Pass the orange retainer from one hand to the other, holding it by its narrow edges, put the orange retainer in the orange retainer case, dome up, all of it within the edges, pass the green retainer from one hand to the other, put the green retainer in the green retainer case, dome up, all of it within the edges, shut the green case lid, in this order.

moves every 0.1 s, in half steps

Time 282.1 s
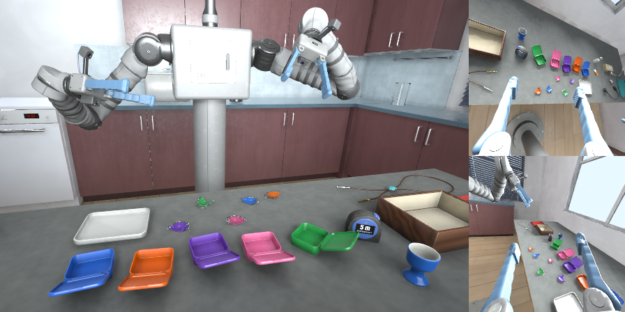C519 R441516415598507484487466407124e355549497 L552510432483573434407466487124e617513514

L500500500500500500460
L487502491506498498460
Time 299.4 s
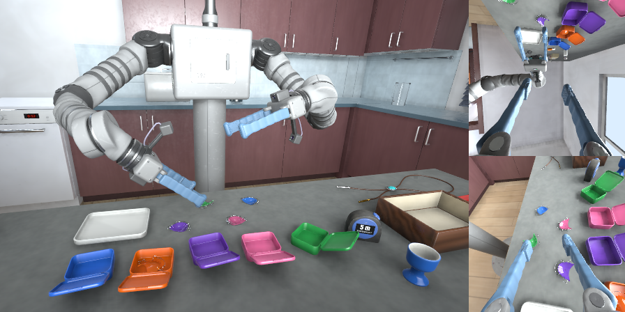C519 R479575391567566535547499412068e383525434 L501532388415530456541483410070e586540490

R512508555501452502500
R512510557501452502500
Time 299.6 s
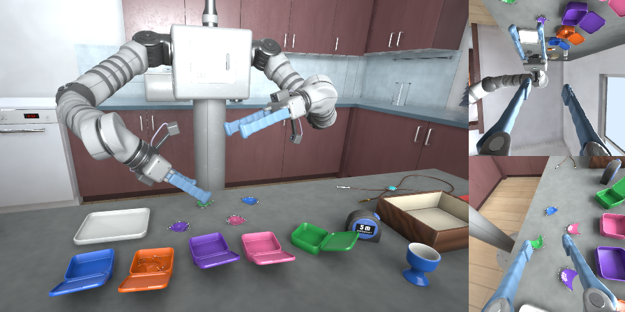C519 R480576395561566543558499419068e386524432 L501532388415530456541483410070e586540490

R512510557501452502500
R512510555501454502500
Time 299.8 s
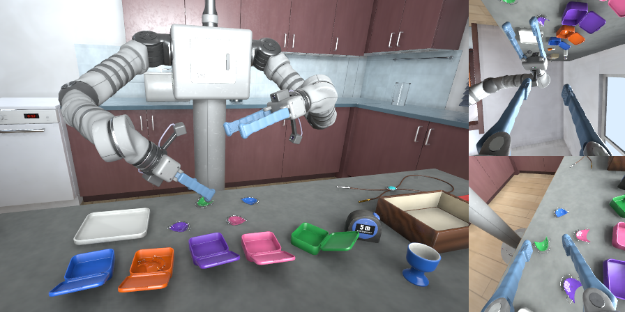C519 R481576399556566549566499425068e390522430 L501532388415530456541483410070e586540490

R510508549501458502500
R507508540501466502500
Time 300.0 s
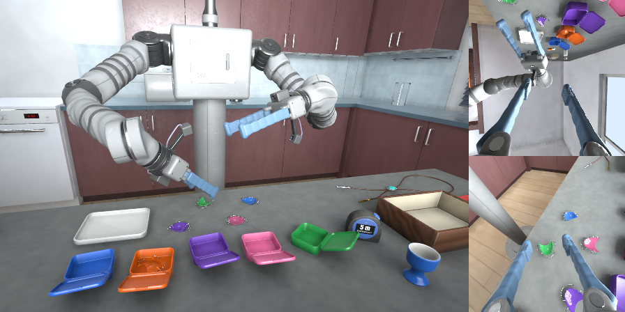C519 R481577403549567556575500434068e394521428 L501532388415530456541483410070e586540490

R505504524500478500500
hold
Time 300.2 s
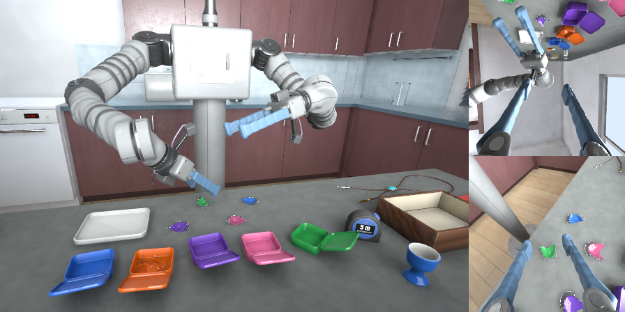C519 R482578406544567560581500441068e396520427 L501532388415530456541483410070e586540490

hold
hold
hold
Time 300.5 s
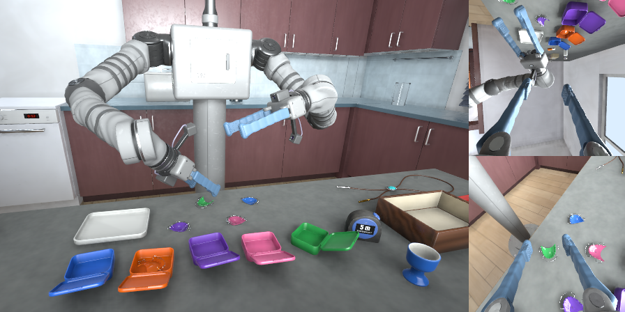C519 R482578406544566561581500442068e397520426 L501532388415530456541483410070e586540490

R504520505500498500500
R507540510
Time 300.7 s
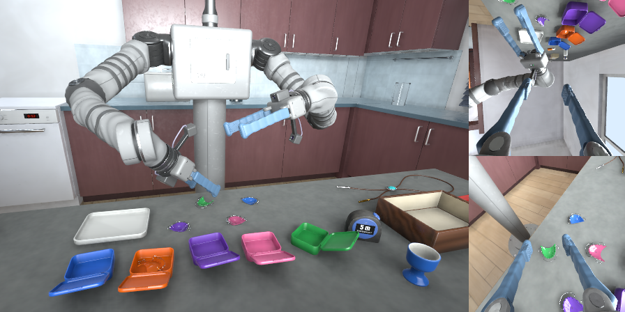C519 R482579407543567561581500442068e397520426 L501532388415530456541483410070e586540490

R509558516501496502500
R509560516
